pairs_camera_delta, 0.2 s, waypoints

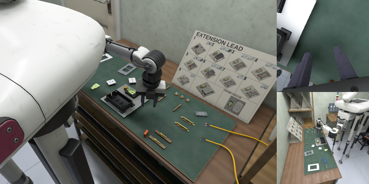R 44 50 793, -3 68 73, 100 6 -1, 39. Base. Camera 636, 2 -76 -65

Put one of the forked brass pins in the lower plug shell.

position x=+29 y=+36 z=-40 rotation rx=+4.5 ry=+16.0 rz=+12.2 | base forward=+0 left=+0 turn_left=+0.0
